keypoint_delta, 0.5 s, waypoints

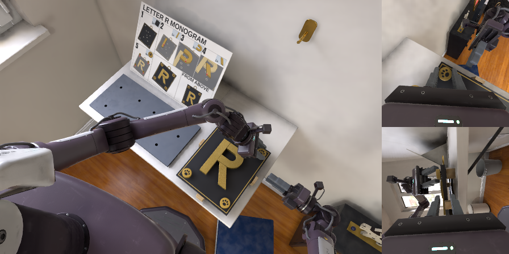R 264 884 225, -78 0 63, -1 100 0, 26. L 236 854 314, 62 78 -13, -22 0 -98, 32. Base. Camera 906, -2 90 44, 100 2 0

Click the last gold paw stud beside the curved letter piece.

R500500500 L500514500500501509496501491 B499500500
